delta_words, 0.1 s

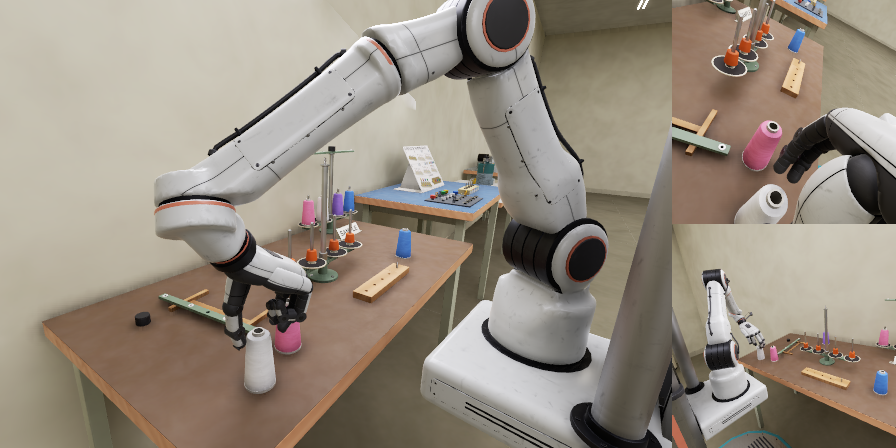R -123 341 530, -13 99 11, 65 0 76, 62, tips 22 25 176, 33 108 178, 9 108 178, -14 57 94, -30 56 84. Base. Camera 458, 1 27 96, 100 -3 0

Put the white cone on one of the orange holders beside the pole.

R left 2 down 18 away 2 tipaway 0t500500500i500499500m500499500r501500500l500500500 B500500500
